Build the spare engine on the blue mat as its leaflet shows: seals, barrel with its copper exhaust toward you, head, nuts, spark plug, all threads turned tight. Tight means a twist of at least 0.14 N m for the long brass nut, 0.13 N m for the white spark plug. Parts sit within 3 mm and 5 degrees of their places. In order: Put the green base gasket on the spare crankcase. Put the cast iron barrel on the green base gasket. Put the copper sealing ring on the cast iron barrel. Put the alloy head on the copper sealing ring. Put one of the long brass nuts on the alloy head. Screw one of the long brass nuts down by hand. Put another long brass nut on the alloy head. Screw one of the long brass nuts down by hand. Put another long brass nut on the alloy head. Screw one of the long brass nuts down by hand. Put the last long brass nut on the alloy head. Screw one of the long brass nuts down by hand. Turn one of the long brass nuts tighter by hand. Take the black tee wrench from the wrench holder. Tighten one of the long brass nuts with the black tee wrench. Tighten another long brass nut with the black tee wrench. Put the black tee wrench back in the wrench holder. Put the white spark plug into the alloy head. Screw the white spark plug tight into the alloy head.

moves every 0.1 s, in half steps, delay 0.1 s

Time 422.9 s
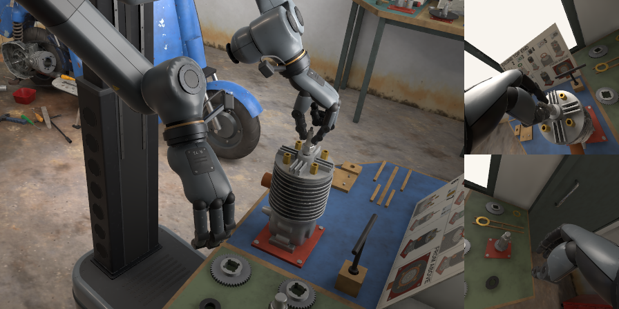C534 R503624385500600501548501412028t517524624i526569625m506569625r485569621e419522415 L552621454500600500403500524000t516467623i524445625m506456573r487460565e540595547

L500498503m500500497r500500497
Li499513495m500500497r500500497
L500498503t502488496m500500497r500500497
hold
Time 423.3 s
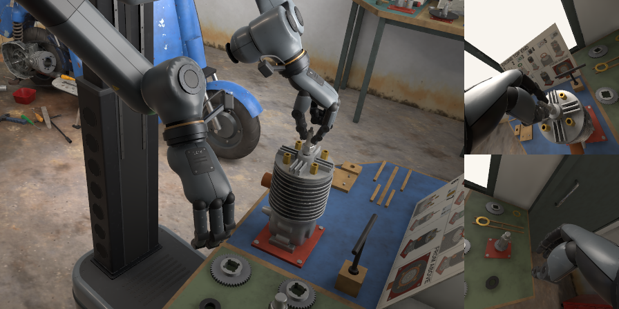C534 R503624385500600501548501412028t517524624i526569625m506569625r485569621e419522415 L552621454500600500403500524000t516466623i524445625m506456569r487460561e540595547

Lm500500497r500499497
hold
L501498502500502500500m500500497
L501500502500508500500i499514494m500500497r500499499
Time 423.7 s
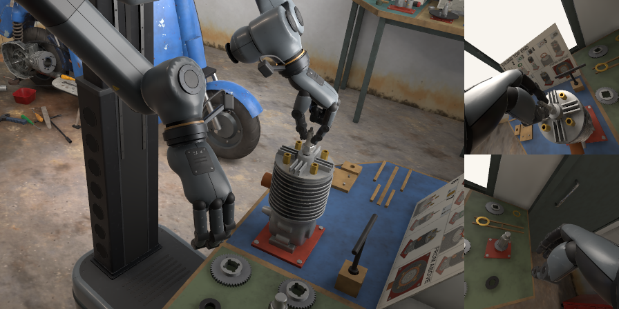C534 R503624385500600501548501412028t517524624i526569625m506569625r485569621e419522415 L552621454500600500403500525000t516466623i524445625m506456566r487459558e540595547

L503500500498546501500
L503502500498590501500
L503502500500612500500i499512495m500499500r500499499e570466580
L503502500501618502500
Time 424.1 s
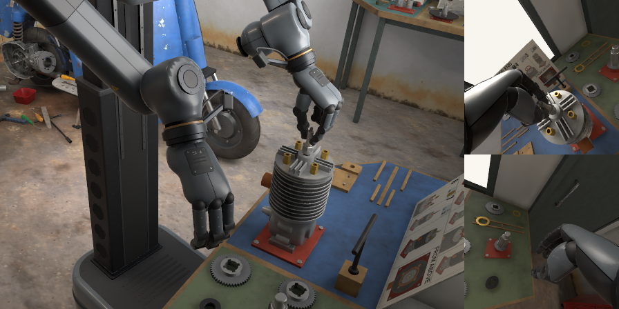C534 R503624386500600501548501412028t517524624i526569625m506569625r485569621e419522415 L552621453501600500431500573000t516466623i524445625m506456563r487458557e550591559

L502502499501618502500
L500502500498618501500
L500502500500616503500
L500504500500610503500
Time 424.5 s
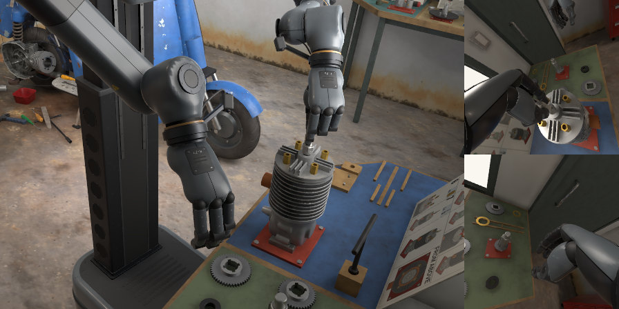C534 R503624385500600501548501412028t517524624i526569625m506569625r485569621e419522415 L552621452501600501513499599000t516466623i524444625m506455564r486458556e564577565

L500502500500608503500
L500502500501606502500
L500502500501610502500t504489497i499514494
L500502500501616502500
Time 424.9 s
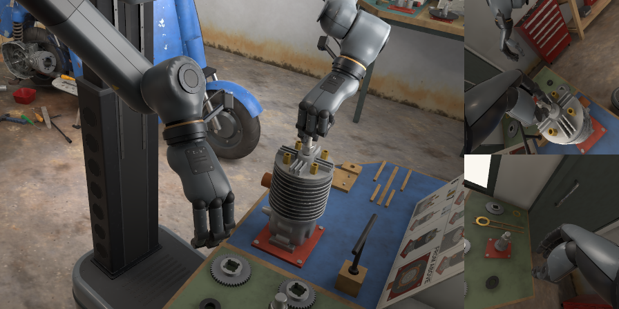C534 R503624386500600501548501412028t517524624i526569625m506569625r485569621e419522415 L552621452501600500581499558000t516466623i524444625m506455564r486458556e568567551

L498502501501616502500t502494498i500508497
L500502503501618502500t499499500i500501500
L500500503501596502500t499500500i500499500
L500500503503548500500t499502500i500499500
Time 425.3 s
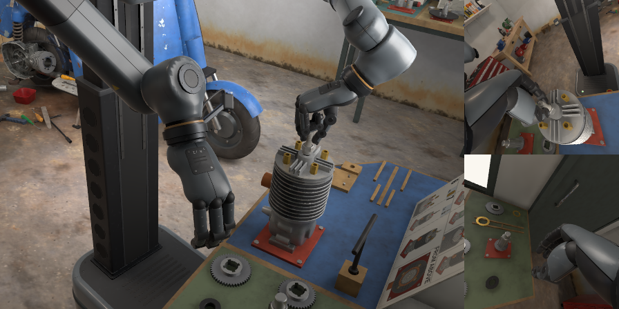C534 R503624385500600501548501412028t517524624i526569625m506569625r485569621e419522415 L551621452500600499598500481002t516467623i524442625m506455564r486458556e561561530

L501500502502490499500t500502500i500499500
L504500502502434499500t500502500i500498500
L505500504500398500500t500506500i501491499m500501504r500501503
L505500504500386500500t501505500m500501507r500501505e537528612
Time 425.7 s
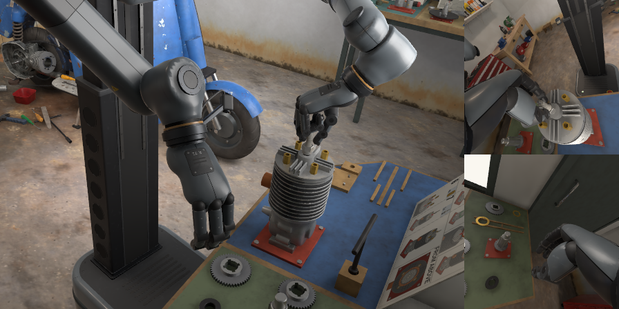C534 R503624385500600501548501413028t517524624i526569625m506569625r485569621e419522415 L552621452501600500598499519006t516470623i525439625m506455565r487458557e565565540

L504500502500384500500t501503500i501495500m500501507r500500506
L500500500498388501500m500500506r500501506
L497500500498394501500m500500504r500501505
L498500501497396500500m500500503r500501504
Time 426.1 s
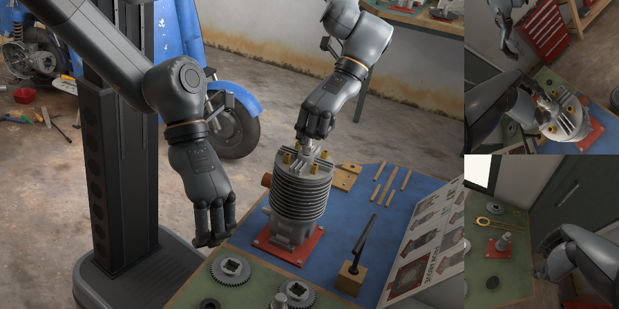C534 R503624386500600501548501413028t517524624i526569625m506569625r485569621e419522415 L553621452500600501551499586011t517473623i525434625m506456573r487459564e569569560

L500500503497398500500e474550545
L500498503497392500500
L498498501499386498500
L498498501499382498500
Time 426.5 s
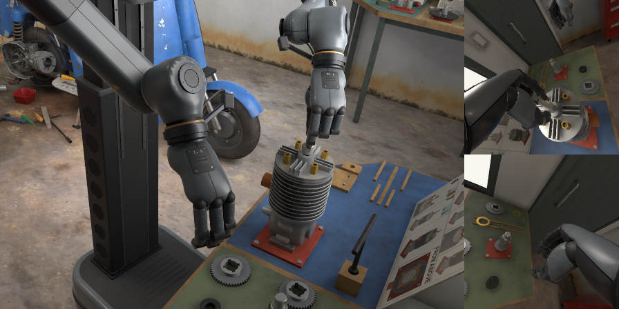C534 R503624386500600501548501412028t517524624i526569625m506569625r485569621e419522415 L553621453499600501474499596011t517473623i525434625m506456575r487460567e561582565

L498498501499380498500i500502500
L497498502500380497500
L496498501500384497500t501495499i500506498m500500499r500500499e432532413
L496500501500420497500t500497501i500504500m500500501r500501500
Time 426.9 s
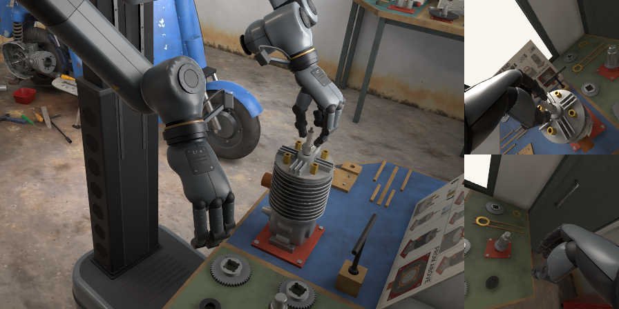C534 R503624385500600501548501412028t517524624i526569625m506569625r485569621e419522415 L552621454499600499408499540009t517472623i525437625m506456574r487460566e546593552

L498500501502464499500t500497500i500504500r500500501
L501500502502490499500t500498501m500500501r500500501
L500498503502496499500t500496500i500504500
L498498501502500499500t500496500i500504500
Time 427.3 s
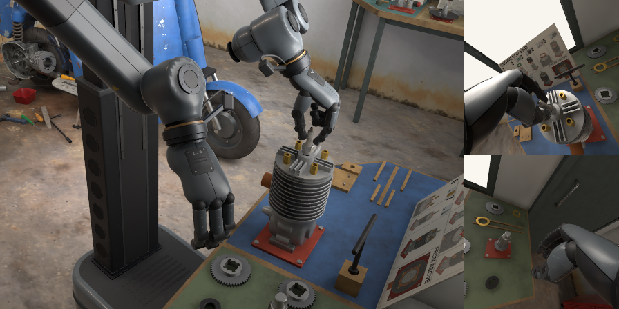C534 R503624386500600501548501412028t517524624i526569625m506569625r485569621e419522415 L552621454500600500403500524003t517468624i525441625m506456575r487460567e543593547

L499500498500508500500t500495500i500504500
L500502497500544500500t500498500i500501500
L503502498500590500500t501494498i500506498m500500498r500500498
L504502499498612501500t502489496i499511495m500500497r500500497e570464580
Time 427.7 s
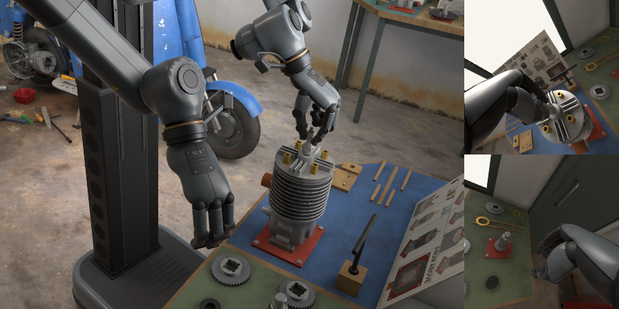C534 R503624385500600501548501412028t517524624i526569625m506569625r485569621e419522415 L552621453500600501417500556001t516467624i524443625m506456575r487460567e549591555

L503500500498616501500t502486496i499512495m500500497r500500497
L503500500498618501500t501487496m500500497r500500497
L502500499500618503500i499513495m500500497r500500497
L502500499500614503500m500500497r500500497
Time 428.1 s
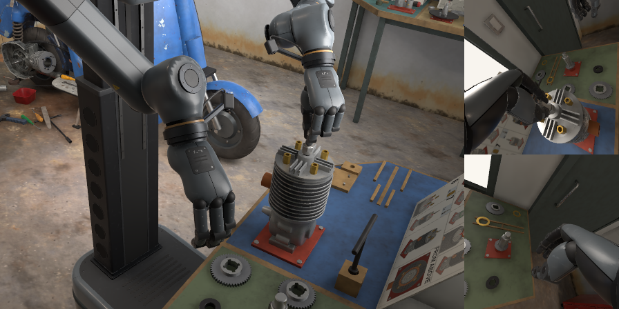C534 R503624386500600501548501412028t517524624i526569625m506569625r485569621e419522415 L552621453501600501491499600000t517465623i524443625m506456571r487460563e563579565

L502500499498608501500m500500497r500500497
L503500498498604501500
L502500499500602503500m500500497r500499497
L500500497501604502500
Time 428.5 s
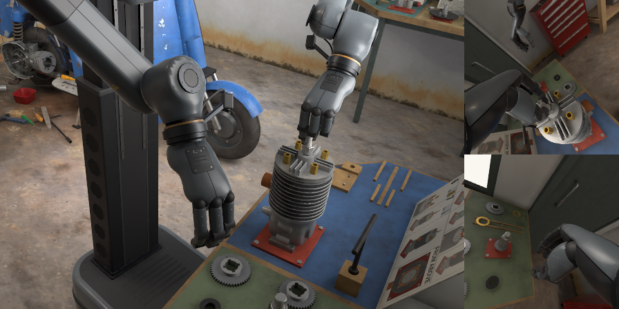C534 R503624386500600501548500412028t517524624i526569625m506569625r485569621e419522415 L552621453501600500565500576000t516464623i524444625m506456567r487459559e570566557

L500500497501610502500m500500497r500499498
L499500498501616502500t501493498i499508497m500500499
L497498500501618502500t500498499i500502499m500500501r500500501
L497498500501604502500t500501500i500499500
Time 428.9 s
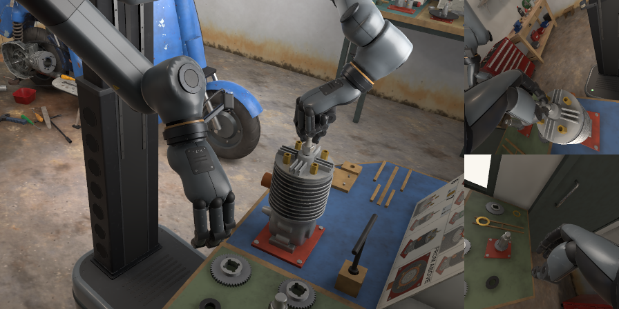C534 R503624386500600501548501412028t517524624i526569625m506569625r485569621e419522415 L551621452500600499600500500000t516465623i524443625m506456565r487459558e564561535

L497498500501558502500t500501500i500499500
L497498500502502499500t500502500i500499500
L501500502502444499500t500502500i500498500
L504500502500404500500t500506500i500493500m500500502r500501502e541522592
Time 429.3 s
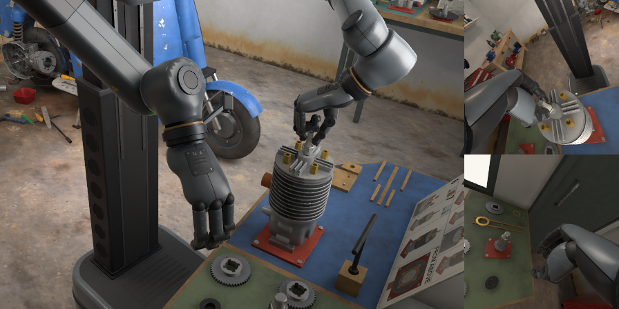C534 R503624385500600501548501412028t517524624i526569625m506569625r485569621e419522415 L551621452500600500600500495003t516468623i525441625m506456567r487459559e563561533

L505500504500386500500t501506500m500500505r500501505
L505500504500384500500t500504500m500500506r500501506
L501500502498390501500t500501500m500500505r500500505
L497500500497394500500m500500503r500500503e499536586
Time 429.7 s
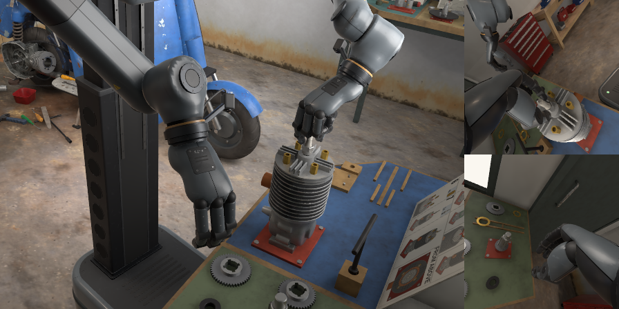C534 R503624386500600501548501413028t517524624i526569625m506569625r485569621e419522415 L553621452500600501570499571011t516473623i525435625m506456573r487460565e570565555

L498498501497396500500m500500502e483552570
L500498503497398500500r500500501
L500500503497392500500
L500500503499386498500
